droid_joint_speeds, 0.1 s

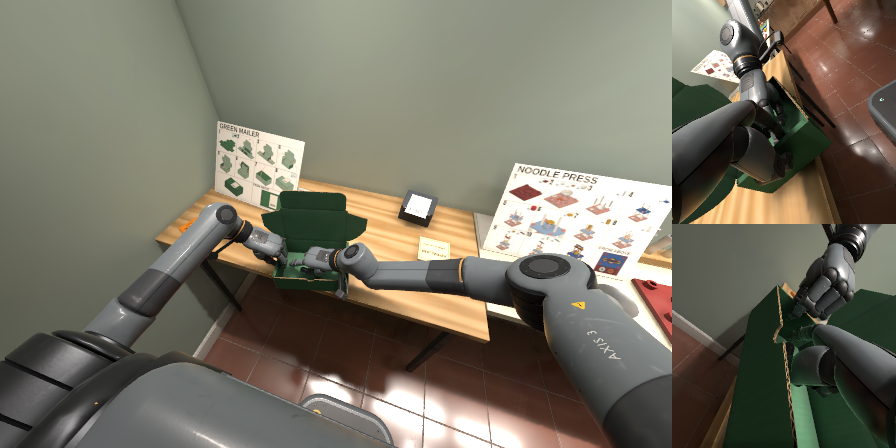R joints 72 18 -109 75 -15 -2 84, 472 212 817, 19 22 -96, 7 97 23, 0, tips 36 77 94, 31 120 116, 6 40 64, -13 38 60. L joints -8 46 4 113 84 -80 -69, 437 317 863, 10 -7 -99, -19 98 -9, 0, tips 18 -40 120, 25 -65 124, 6 -44 68, -13 -41 61. Torso joints 698. Head 18 47. Camera 126 26 1453, 65 21 -73, 31 -95 0

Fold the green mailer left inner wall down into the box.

[0.90, 0.44, -0.56, 0.87, 0.23, -0.17, 0.32, 1.00, 0.000, 0.000, 0.000, -0.005, -0.052, 0.021, 0.000, 0.000, 0.000, 0.000, 0.000, 0.000, -0.06, -0.03, 0.00, 0.06, -0.14, 0.12, 0.20, 1.00, 0.000, 0.016, 0.005, 0.000, 0.000, 0.000, 0.000, 0.000, 0.000, 0.000, 0.000, 0.000, -0.001, 0.00, 0.00]
